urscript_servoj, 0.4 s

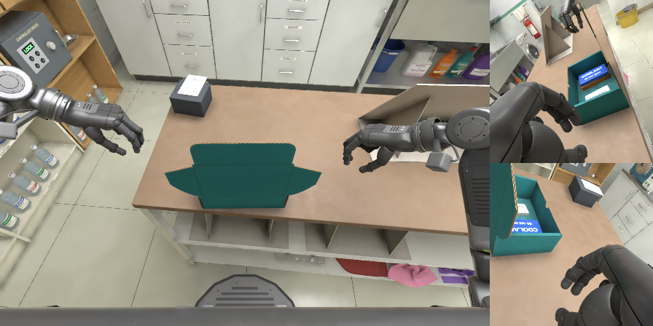R joints 11 39 7 116 73 -91 -23, 386 -273 989, -3 14 -99, 68 73 8, 23, tips 15 28 124, 24 66 126, 6 66 125, -10 40 66, -22 39 60. L joints 39 61 -32 92 117 -81 -60, 409 280 1019, -9 -28 -96, -18 95 -26, 23, tips 15 -28 124, 24 -66 125, 7 -66 125, -10 -40 66, -21 -40 59. Torso joints 372. Base. Head 0 55. Camera 65 2 1453, 57 0 -82, 0 -100 0
servoj([0.1976, 0.6820, 0.1262, 2.0161, 1.2731, -1.5851, -0.4080]) # right
rq_move(193) # right
set_thumb([0.015, 0.028, 0.124]) # right
set_index([0.024, 0.066, 0.126]) # right
set_middle([0.006, 0.066, 0.125]) # right
set_ring([-0.010, 0.040, 0.066]) # right
set_little([-0.022, 0.039, 0.060]) # right
servoj([0.6794, 1.0603, -0.5649, 1.6019, 2.0338, -1.4159, -1.0453]) # left
rq_move(193) # left
set_thumb([0.015, -0.028, 0.124]) # left
set_index([0.024, -0.066, 0.125]) # left
set_middle([0.007, -0.066, 0.125]) # left
set_ring([-0.010, -0.040, 0.066]) # left
set_little([-0.021, -0.040, 0.059]) # left
set_torso([0.372])
set_base([0.000, 0.000, 0.0000])
set_head([0.0001, 0.9602])

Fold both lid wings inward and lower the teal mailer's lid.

servoj([0.2597, 0.7008, 0.0772, 2.1068, 1.2396, -1.6465, -0.2485]) # right
rq_move(181) # right
set_thumb([0.015, 0.025, 0.124]) # right
set_index([0.024, 0.069, 0.126]) # right
set_middle([0.006, 0.068, 0.125]) # right
set_ring([-0.010, 0.040, 0.067]) # right
set_little([-0.021, 0.039, 0.060]) # right
servoj([0.6461, 1.1523, -0.5616, 1.7958, 1.9493, -1.2632, -0.8121]) # left
rq_move(181) # left
set_thumb([0.015, -0.025, 0.124]) # left
set_index([0.024, -0.068, 0.125]) # left
set_middle([0.007, -0.069, 0.125]) # left
set_ring([-0.010, -0.041, 0.066]) # left
